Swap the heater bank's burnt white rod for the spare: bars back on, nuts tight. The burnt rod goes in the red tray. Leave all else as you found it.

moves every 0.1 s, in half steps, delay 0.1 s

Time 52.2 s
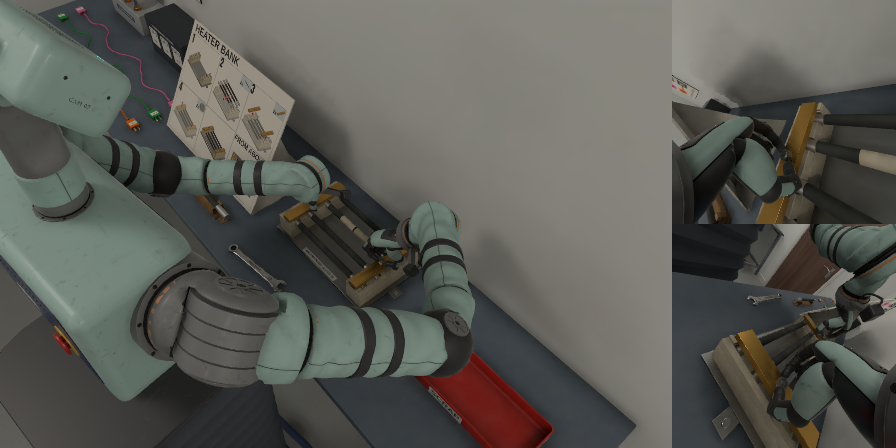C550 R523738421500600499431501572008t513524590i515552591m506537554e536673335 L486739464500600501494501400009t514476589i516447591m505462553e407692451

R500494500503604500500t501500500i500502500m500500502e499510449 L498494504497598500500t500499500
R500496497503606500500m500500505e475548455 L500494503497600500500t500499500
R503496497501610499500 L500494503497600500500i500499500m500500501
R503496497504608499500m499500505 L500494503499598499500m500500502
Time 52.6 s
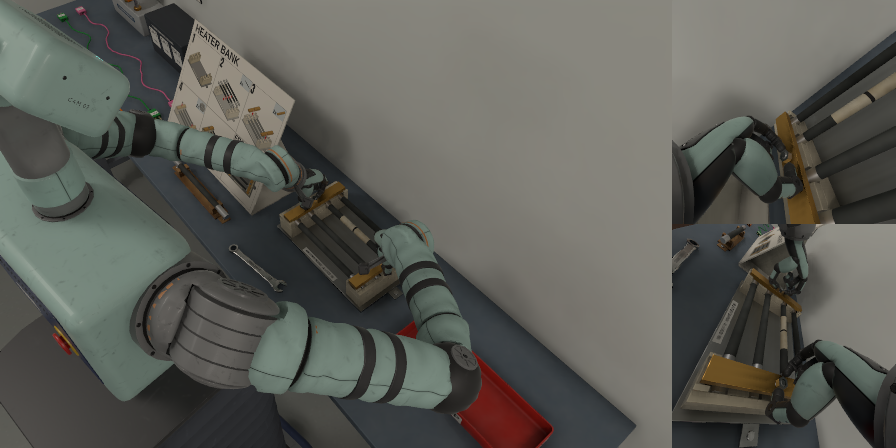C550 R523738420499600498503502600010t514523590i515555591m506536557e532681326 L486738465499600500428500431010t514476590i515445591m505462553e396680467

R499498496503602497500m499500504 L500494503497592500500m500501503
R496498496502586496500 L500494500497578500500i499500500m500501505e501436534
R496498498502566496500m500500502 L500496500497558497500t500501501m500500505
R497498500500540497500 L500496500497534497500m500500505
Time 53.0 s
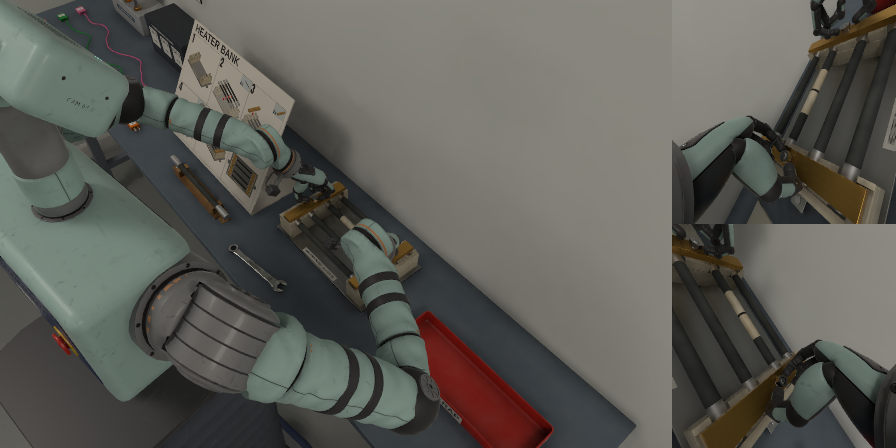C550 R523738420499600499562501578010t514523590i515555591m505536561e523692328 L487738465499600501402499482009t514476590i515445591m505463556e395670473

L499494499499514499500
Rm500500501 Lm500500502
hold
Rt500501500 Lt500499500m500500501
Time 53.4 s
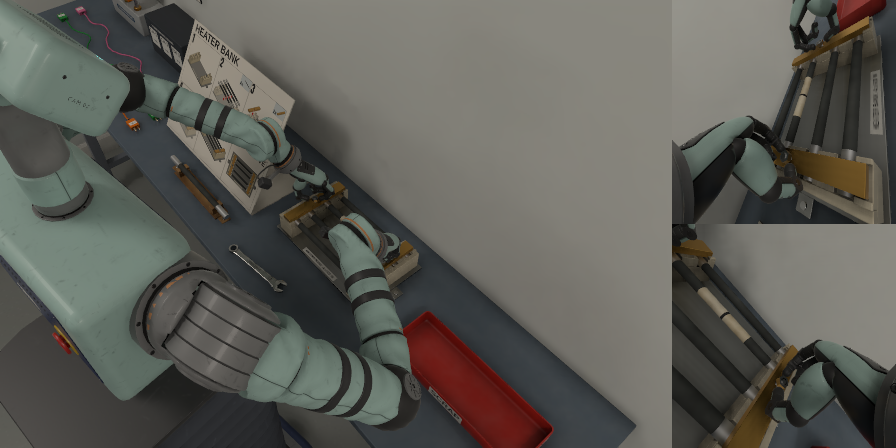C550 R523738420500600500575501566010t514523590i515555591m505536562e518696330 L487738465500600500400500498010t514477590i515445591m505463561e396667475

R499498499t500505500i500496500 L499498499t500495500i500504500
R499500499
Ri500496500 L499498499500498500500i500504500
R499498499500498500500i500496500 L499498499i500499500
